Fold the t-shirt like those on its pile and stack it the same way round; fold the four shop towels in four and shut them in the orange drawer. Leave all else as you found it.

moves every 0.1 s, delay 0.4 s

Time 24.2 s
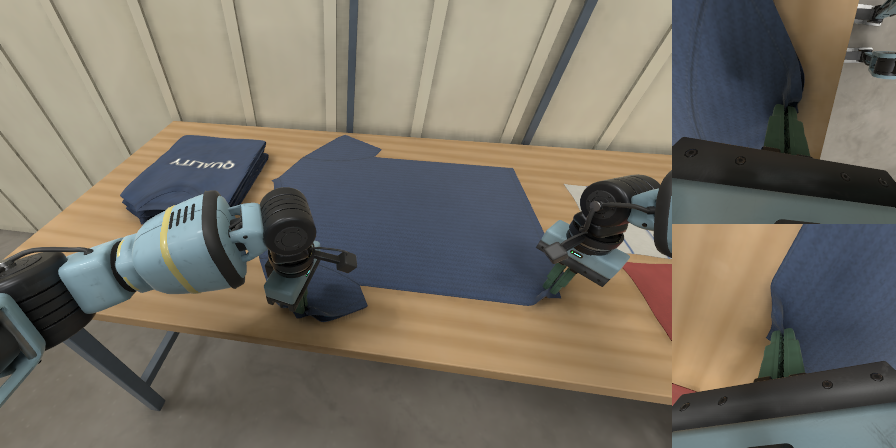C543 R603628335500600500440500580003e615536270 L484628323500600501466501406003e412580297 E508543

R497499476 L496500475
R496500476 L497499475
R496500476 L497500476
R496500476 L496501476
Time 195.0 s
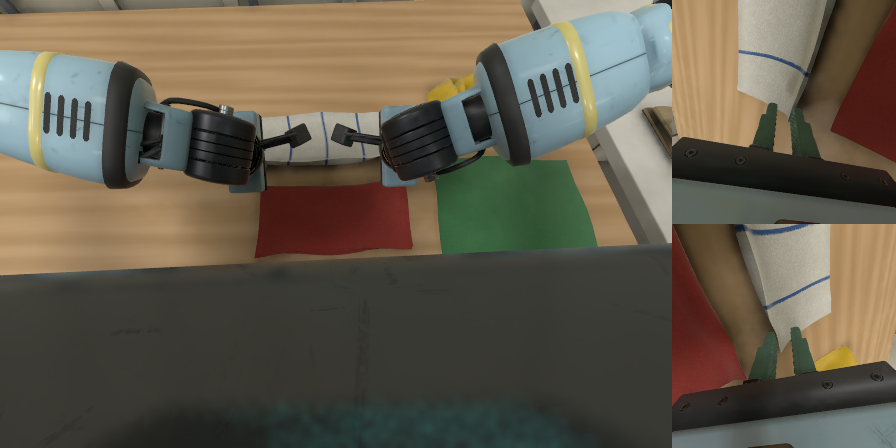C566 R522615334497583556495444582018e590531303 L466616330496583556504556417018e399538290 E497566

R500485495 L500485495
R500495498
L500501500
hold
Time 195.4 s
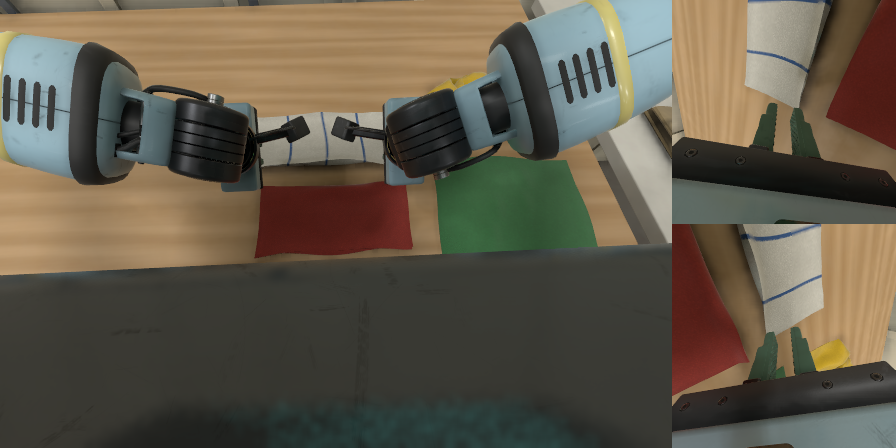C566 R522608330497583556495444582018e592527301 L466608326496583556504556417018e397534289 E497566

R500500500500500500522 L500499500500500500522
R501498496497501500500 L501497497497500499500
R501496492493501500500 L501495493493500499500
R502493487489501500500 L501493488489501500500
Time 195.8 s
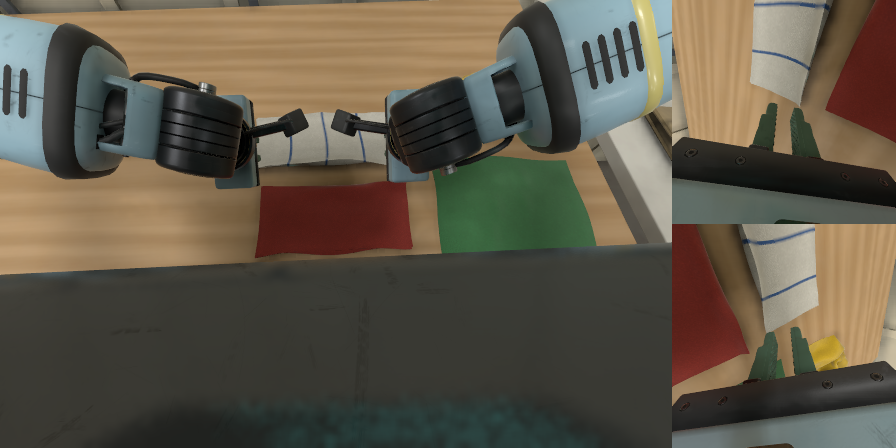C566 R522604328497583556495444582018e593524301 L466605325496583556504556417018e397532289 E497566

R503491483486501500500e505487495 L502491484486501500500
R502489481484501500500 L503490483484501499500
R502490480484502500500 L503489483484501499500
R503491480484502499500 L502490482484501499500
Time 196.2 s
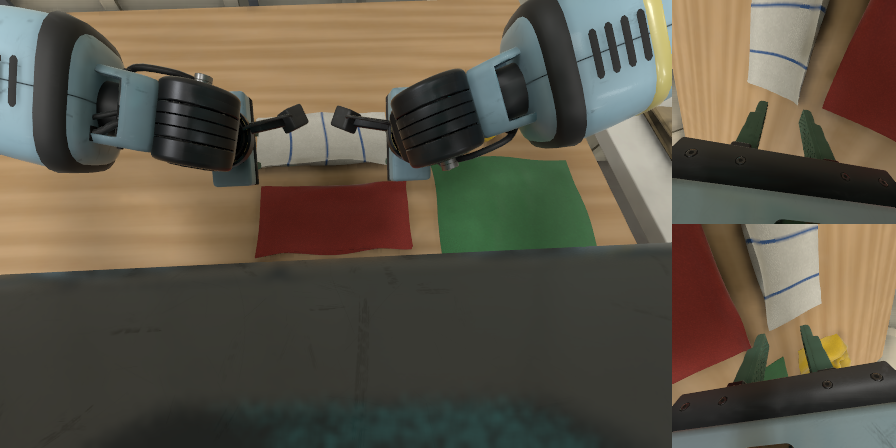C566 R522603327497585552496448585040e594523300 L467603324497586552504552415040e396530289 E497566

R503489480484501499500 L502489483485501499500
R502489480484501500500 L502488483485501499500
R502489481485502500500 L502489483485501500500e502493500
R502491485487502500500 L502491486487501500500
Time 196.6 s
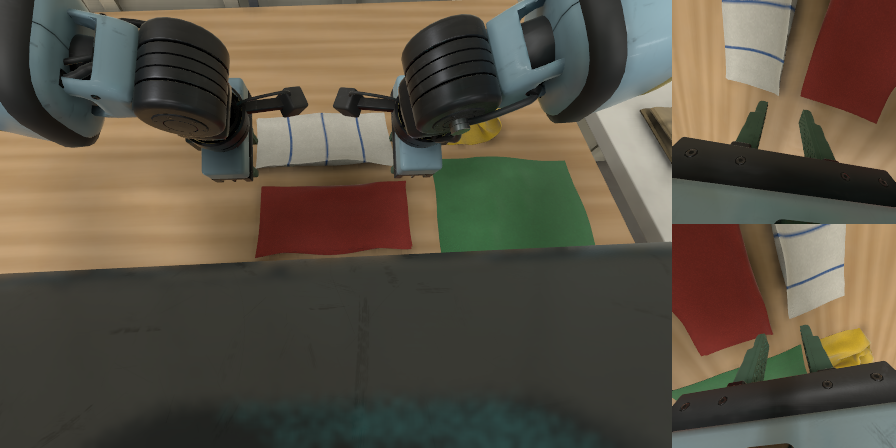C566 R523599319499595532497468595040e596519299 L468599317498595531503531405040e395527288 E497566

R501494489491501500500 L501493490491501500500
R500497494495500500500 L500496495495501500500
R500499498
hold
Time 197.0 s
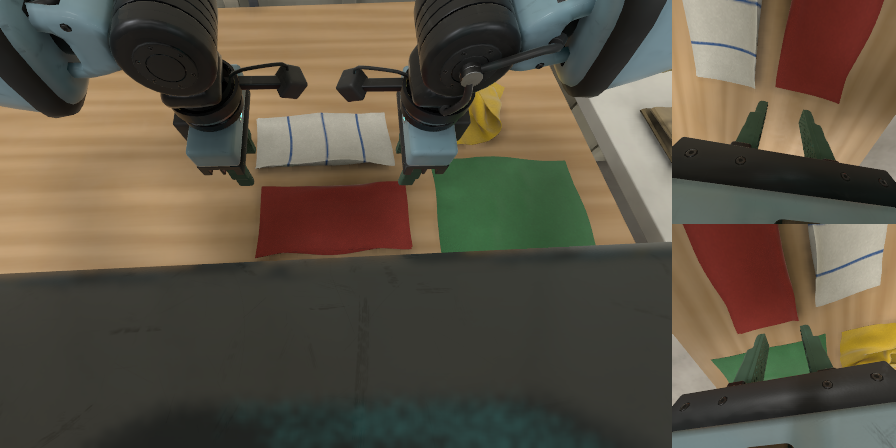C566 R525594310500600509499491600040e598518297 L469594309500600509502509400040e395524287 E497566

hold
hold
B500498500
B499494500
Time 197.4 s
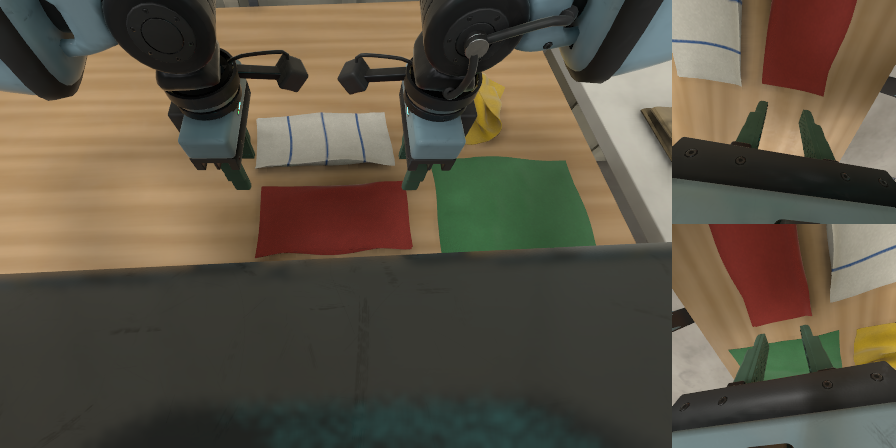C566 R525592307500600500500500600040e599518297 L469592307500600500501500400040e396524287 E497566

B499490500
B498486500
B498482500
B498479500
L501500500 B498476500
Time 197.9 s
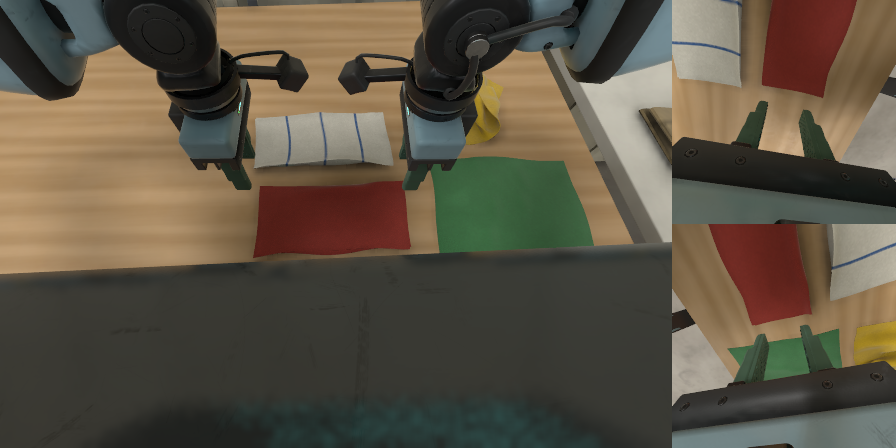C566 R525592307500600500500500600040e599518297 L469592307500600500501500400040e396524287 E497566

B497473500
B497470500
B496468501
B496466501
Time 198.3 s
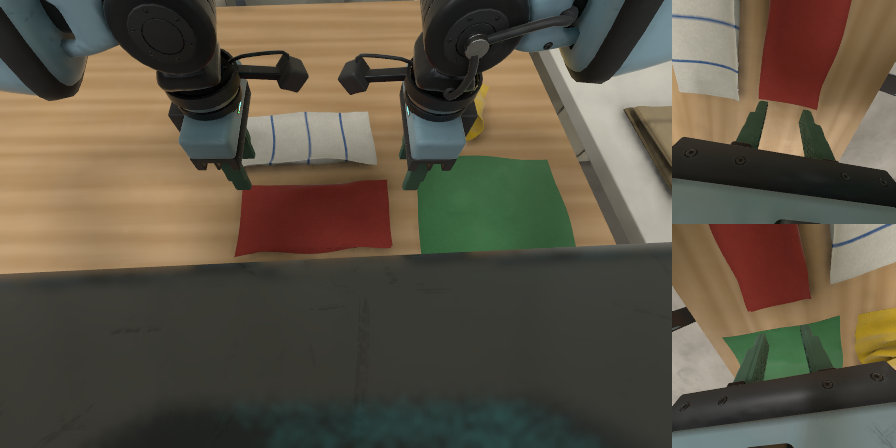C566 R525592307500600500500500600040e599518297 L469592307500600500501500400040e396524287 E497566

B496464500
B496463500
B496463500
B496462500
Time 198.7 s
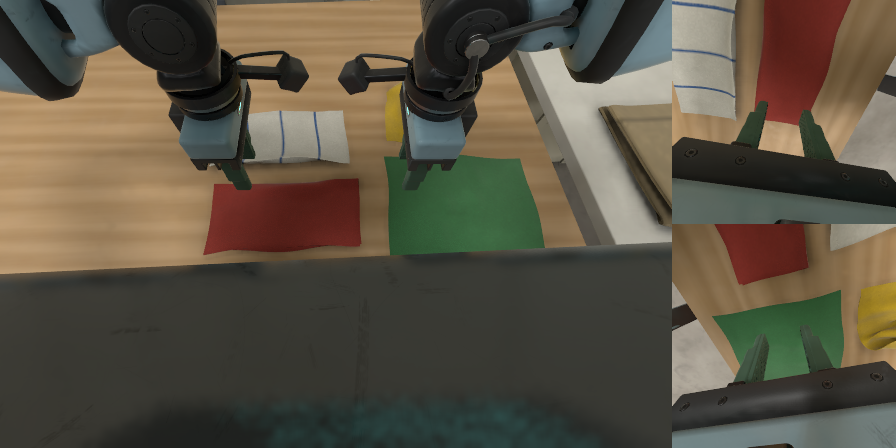C566 R525592307500600500500500600040e597518297 L469592307500600500501500400040e394524287 E497566

B496462500
B497463500
B497465500
B496466501
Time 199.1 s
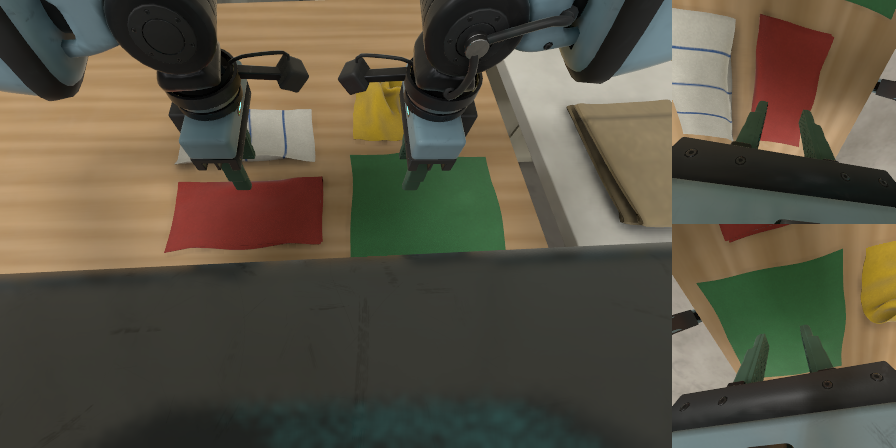C566 R525592307500600500500500600040e597518297 L469592307500600500501500400040e394524287 E497566

B496467501
B497470500
B497473500
B497475500
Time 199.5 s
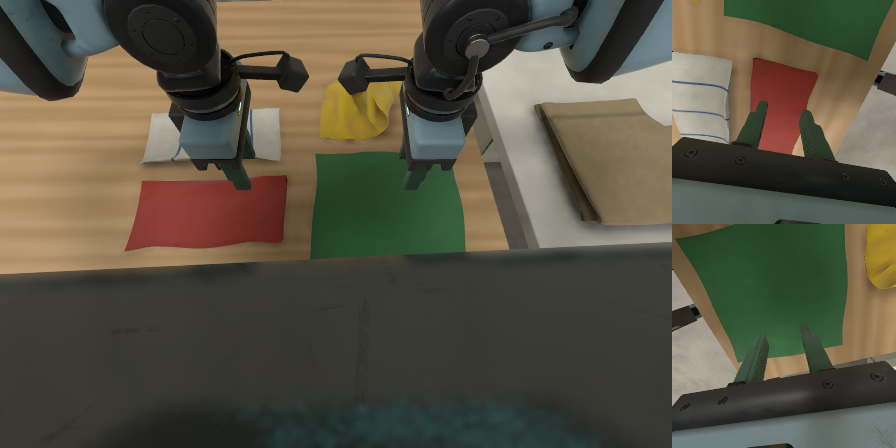C566 R525592307500600500500500600040e597518297 L469592306500600500501500400040e394524287 E497566

B498478500
B498482500
B499486500
B499490500
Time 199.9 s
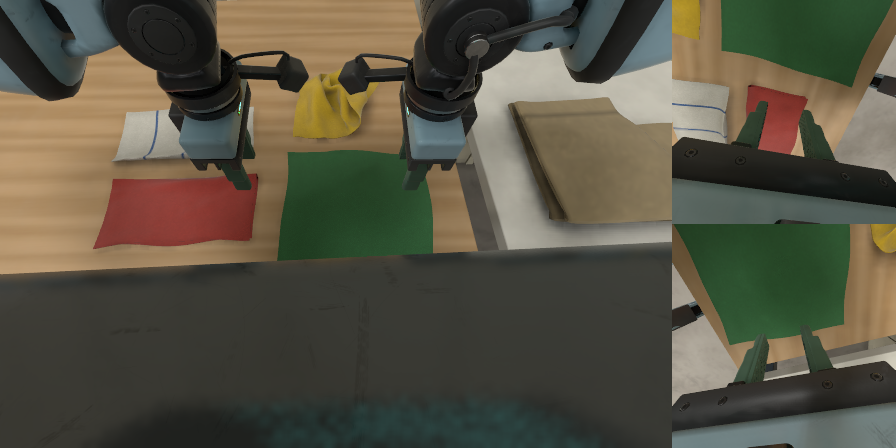C566 R525592307500600500500500600040e598518297 L469592306500600500501500400040e394524287 E497566

B499494500
hold
hold
hold
